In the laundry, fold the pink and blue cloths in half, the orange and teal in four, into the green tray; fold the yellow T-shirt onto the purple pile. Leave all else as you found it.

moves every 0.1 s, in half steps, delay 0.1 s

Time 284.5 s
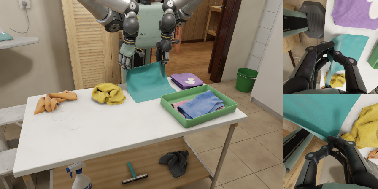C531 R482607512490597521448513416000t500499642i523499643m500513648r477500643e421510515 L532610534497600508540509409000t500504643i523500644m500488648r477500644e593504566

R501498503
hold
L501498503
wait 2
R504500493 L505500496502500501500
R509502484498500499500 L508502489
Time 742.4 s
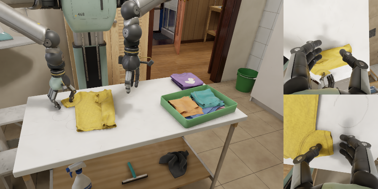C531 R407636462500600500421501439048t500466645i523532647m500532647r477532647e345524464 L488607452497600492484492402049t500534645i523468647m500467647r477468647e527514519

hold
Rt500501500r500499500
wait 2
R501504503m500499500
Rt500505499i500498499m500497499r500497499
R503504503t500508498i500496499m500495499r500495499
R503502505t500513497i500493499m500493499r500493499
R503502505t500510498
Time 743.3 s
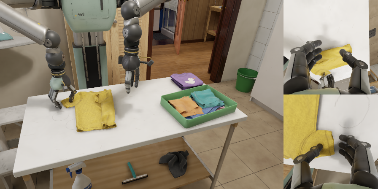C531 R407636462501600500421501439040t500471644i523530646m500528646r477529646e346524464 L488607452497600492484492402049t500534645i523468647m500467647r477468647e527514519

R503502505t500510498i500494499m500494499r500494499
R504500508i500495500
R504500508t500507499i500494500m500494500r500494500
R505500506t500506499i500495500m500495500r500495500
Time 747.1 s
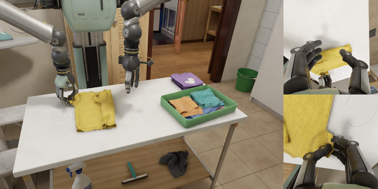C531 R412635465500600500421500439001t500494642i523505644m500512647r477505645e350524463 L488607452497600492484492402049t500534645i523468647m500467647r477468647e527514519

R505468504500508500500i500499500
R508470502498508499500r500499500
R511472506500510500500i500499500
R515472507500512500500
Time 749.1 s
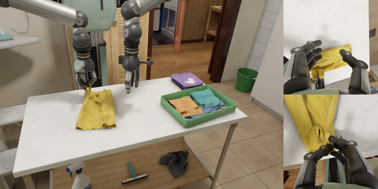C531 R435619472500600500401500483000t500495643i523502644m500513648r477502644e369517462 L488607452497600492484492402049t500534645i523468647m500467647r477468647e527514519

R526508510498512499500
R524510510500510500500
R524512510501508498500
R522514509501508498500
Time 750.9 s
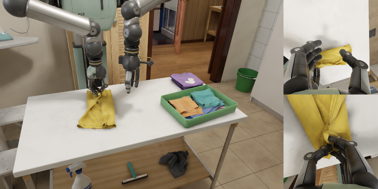C531 R448629476503600500400503499000t500495643i523502644m500513648r477502644e381526462 L488607452497600492484492402049t500534645i523468647m500467647r477468647e527514519

R503504503500500494500t500499501i500505502m500494498r500505502 L500498506503494499500
R505500504t500491502i500510502m500500498r500510502 L504496508503494499500
R506498502499500496500t500495501i500505501m500496498r500506501 L507496511503494499500e494492498
R506498502t500492501i500506501m500500499r500506501 L508496513503492499500e497490501
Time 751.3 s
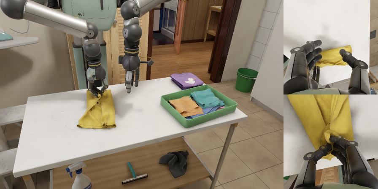C531 R448630476507600500400507499002t500492644i523506646m500512648r477506646e379527462 L489607453498600493487493401049t500534645i523468647m500467647r477468647e526514519

R503500503501500496500t500496501i500502501m500500499r500502501e498496499 L507496517504494499500
R506498502t500495500i500505500m500504500r500505500e502496501 L509494518504494499500
R506498500499500497500t500499500i500502500m500502500r500502500 L511496518503492499500e505494506
R506500502499500496500t500496500i500505500m500505501r500505500 L510498520503492499500
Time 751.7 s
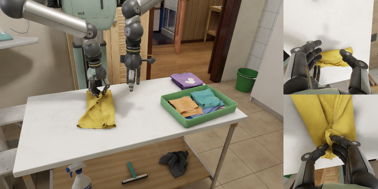C531 R450630476509600500400509499007t500486645i523511647m500511646r477511647e379527462 L491606455499600496492496400049t500534645i523467647m500467647r477468647e527511520

R506496502t500499500i500502500m500502500r500502500 L510492520503494499500
R505500504501500496500t500495500i500505500m500505500r500505500 L510496522504494499500
R508498502499500496500t500499500i500501500m500501500r500501500 L510496520504494499500e506490508
R508500502t500496500i500504500m500504500r500504500 L510498522504492501500e503490505
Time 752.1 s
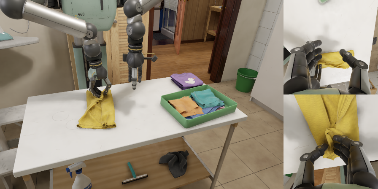C531 R452630477512599500401512499015t500483645i523515646m500515646r477516647e378527462 L493605460500600498498498400049t500534645i523467647m500467647r477468647e529510522

R508498502501500498500t500498500i500501500m500501500r500501500 L508498521502492501500e508498507
R510498503501500496500t500495500i500505500m500504500r500504500 L509498526500492500500
R514498502t500499500i500501500m500501500r500501500 L507498530500490500500
R516498503499500497500t500496500i500504500m500504500r500504500 L509498532501490498500e514492515
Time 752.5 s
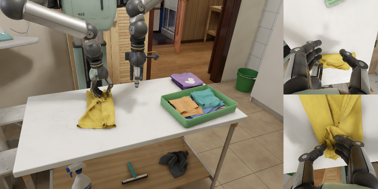C531 R454630477515599501401515499021t500480645i523518647m500518647r477518647e379528462 L496605465500600500504500400049t500534645i523467647m500467647r477468647e532509525

R515498505t500499500i500501500m500501500r500501500 L508498534501490498500e510480516
R513500504501500498500t500495500i500504500m500505500r500505500 L507498532500490500500e512484516
R512500502t500499500i500501500m500501500r500501500 L505498529500490500500e513498512
R508498501499500497500t500496500i500504500m500504500r500504500 L503498522500490500500
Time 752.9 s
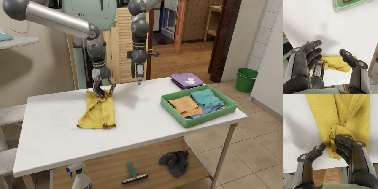C531 R457630477516599500401516499026t500477645i523521647m500521647r477521647e381528462 L498605471500600500512500401049t500534645i523467647m500467647r477468647e536506529

R506496500t500499500i500501500m500501500r500501500 L501500515502490501500
R501486498500498500500t500496500i500504500m500504500r500504500
R497474495499494502500t500499500i500501500m500501500r500501500 L499498502500498500500
R494456492499492502500t500496500i500504500m500504500r500504500
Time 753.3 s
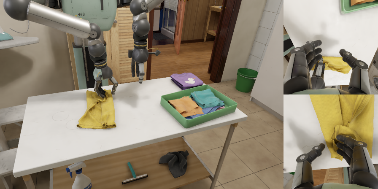C531 R459629477517599500401517498032t500474645i523524647m500524647r477524647e382528462 L498605475500600500518500402049t500534645i523467647m500467647r477468647e538506531

R493442489501494503500t500499500i500501500m500501500r500501500
R490446491501494504500t500496500i500504500m500504500r500504500
R493460496t500495500i500504500m500504500r500504500
R496480499
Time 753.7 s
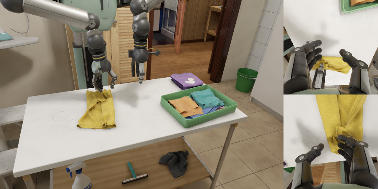C531 R457618474515599501401515493038t500472645i523527647m500527647r477527647e380521462 L498605475500600500518500402049t500534645i523467647m500467647r477468647e538506531

R498492499
hold
hold
hold
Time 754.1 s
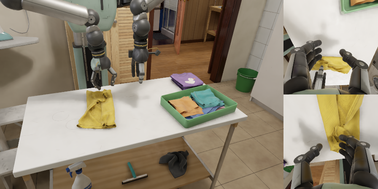C531 R457616474514599501401514492045t500467645i523531647m500531647r477531647e380519462 L498605475500600500518500402049t500534645i523467647m500467647r477468647e538506531

hold
L497498503
L495498503
hold
L497498501
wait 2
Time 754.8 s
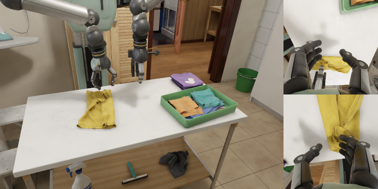C531 R457616474514599501401514492045t500467645i523531647m500531647r477531647e380519462 L498605475500600500518500402049t500534645i523467647m500467647r477468647e538506531

R488494484499496502500
R476490463499492504500
R464488442499490504500
R458486428498486506500
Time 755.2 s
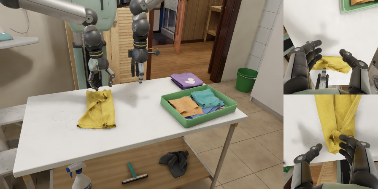C531 R454615468512599501401512488046t500467645i523531647m500531647r477531647e378518462 L498605475500600500518500402049t500534645i523467647m500467647r477468647e538506531

R459486424498484506500
R461490425498486506500
R463494432498486506500
R467496433498486506500
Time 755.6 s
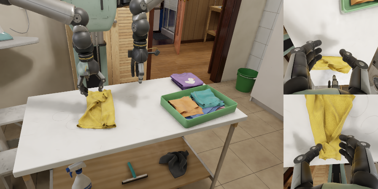C531 R445613452508600502403508477046t500467645i523531647m500531647r477531647e372515462 L498605475500600500518500402049t500534645i523467647m500467647r477468647e538506531

R472498436498484506500
R476500438498484506500
R479504441496484505500
R480512445496482505500
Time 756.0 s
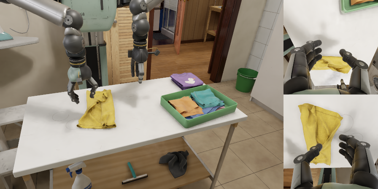C531 R439613437503600502406504466046t500467645i523531647m500531647r477531647e373513463 L498605475500600500518500402049t500534645i523467647m500467647r477468647e538506531

R483522446497480503500
R487528450497480501500
R491524462497484501500
R493516475499488502500
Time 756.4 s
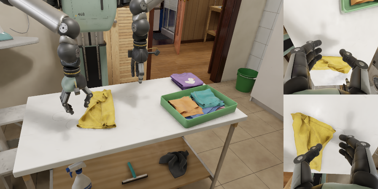C531 R435618425501600500412501452046t500467645i523531647m500531647r477531647e377516463 L498605475500600500518500402049t500534645i523467647m500467647r477468647e538506531

R497508489
hold
R499498504498500499500
hold
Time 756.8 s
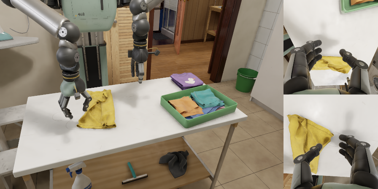C531 R435620423500600500414500449046t500467645i523531647m500531647r477531647e380517463 L498605475500600500518500402049t500534645i523467647m500467647r477468647e538506531

hold
R498508499
R498518499
R498528499
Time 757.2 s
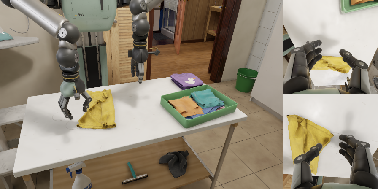C531 R435621423500600500414500449046t500467645i523531647m500531647r477531647e380518463 L498605475500600500518500402049t500534645i523467647m500467647r477468647e538506531

R499534497
R499538497
R497536497
R496530499
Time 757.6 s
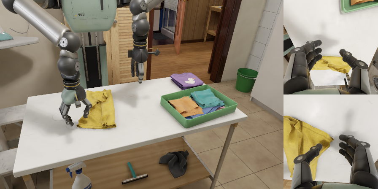C531 R435629421500600500414500449046t500467645i523531647m500531647r477531647e382522462 L498605475500600500518500402049t500534645i523467647m500467647r477468647e538506531

R498520499
R499508502
hold
hold
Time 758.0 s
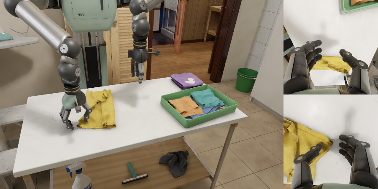C531 R435633421500600500414500449046t500467645i523531647m500531647r477531647e383526462 L498605475500600500518500402049t500534645i523467647m500467647r477468647e538506531

hold
hold
R497498501
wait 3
R499502504
R499506504
R499508502
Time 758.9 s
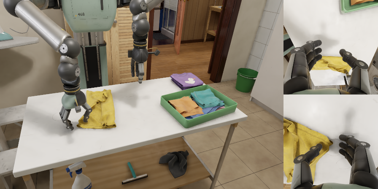C531 R435633421500600500414500449046t500467645i523531647m500531647r477531647e383526462 L498605475500600500518500402049t500534645i523467647m500467647r477468647e538506531

R499506502
R499506502
R497506501
R497504501
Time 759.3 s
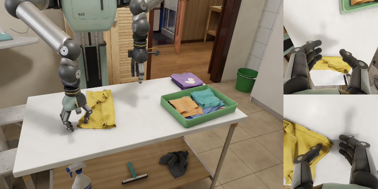C531 R435635421500600500414500449046t500467645i523531647m500531647r477531647e383527462 L498605475500600500518500402049t500534645i523467647m500467647r477468647e538506531

Rt500501500
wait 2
R499500504t500502500i500499500m500499500r500499500
hold
R501500504
Rt500505499i500498500m500498500r500497500
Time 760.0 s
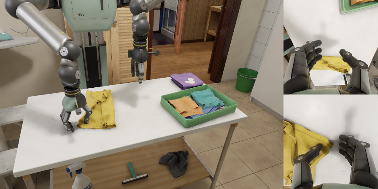C531 R435636421501600500414500449045t500468645i523530647m500530647r477530647e383527462 L498605475500600500518500402049t500534645i523467647m500467647r477468647e538506531

R503500505t500502500r500498500
R503500505t500501500i500499500m500499500
R503500505t500505499i500497499m500497499r500497499
R503500505t500501500i500498500m500498500r500498500
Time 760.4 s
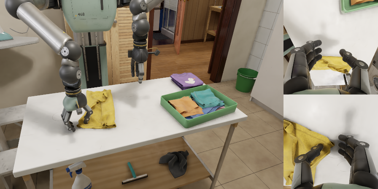C531 R435636421500600500414500449040t500471645i523529647m500529647r477528647e383527462 L498605475500600500518500402049t500534645i523467647m500467647r477468647e538506531

R503500505t500504500i500495500m500495500r500495500
R503500505r500495500
R503500505t500504501i500495500m500495500r500495500
R503500505t500501500i500499500m500499500r500499500
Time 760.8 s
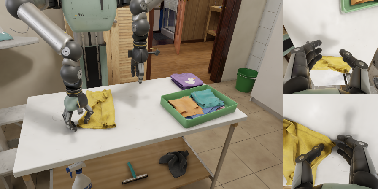C531 R436636422500600500414500449032t500475644i523525647m500525647r477524647e384528463 L498605475500600500518500402049t500534645i523467647m500467647r477468647e538506531

R503500505t500505499i500497499m500497499r500497499
Rt500510497i500494499m500494499r500494499
R503500503t500512496i500493498m500493498r500493498
R503498503t500510497i500494499m500494499r500494499
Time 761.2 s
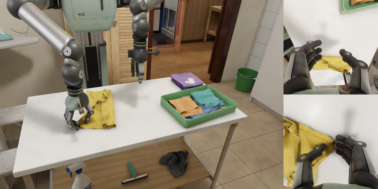C531 R437636423500600500414500449024t500480644i523521646m500521646r477520646e385528463 L498605475500600500518500402049t500534645i523467647m500467647r477468647e538506531

R503498505t500507498i500495499m500495499r500495499
R503498505t500505499
Rt500504500i500496500m500496500r500496500
R501498503t500503500
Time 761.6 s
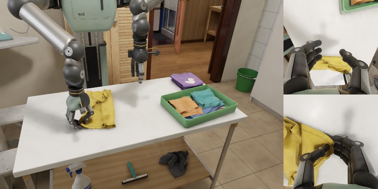C531 R438636423500600500414500449007t500489641i523514645m500514645r477513645e385528463 L498605475500600500518500402049t500534645i523467647m500467647r477468647e538506531

R503498505t500503500i500497500m500497500r500497500
R503498505t500504499i500497499m500496499r500497499
R501498504i500497499r500497499
R501498504t500504499m500496499r500497499
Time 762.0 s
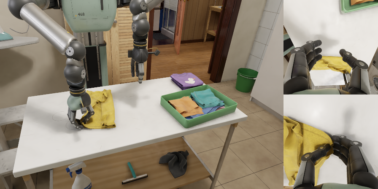C531 R439636423500600500414500449002t500492641i523511645m500512645r477511645e386528463 L498605475500600500518500402049t500534645i523467647m500467647r477468647e538506531

R501498504i500498500r500498500
R501498503r500498500
Rt500504499i500498500m500495499
Rr500498500
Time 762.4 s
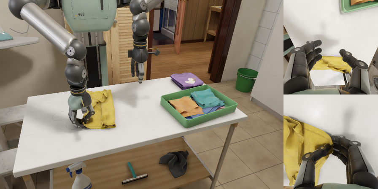C531 R439636424500600500414500449001t500493641i523509644m500512645r477508644e386528463 L498605475500600500518500402049t500534645i523467647m500467647r477468647e538506531

R499498504i500498500m500494499
Rt500505498r500498500
Ri500498500
Rm500493498
Rt500506498r500499500
Ri500499500r500499500
Ri500499500
Rm500492498r500498500
Ri500498500
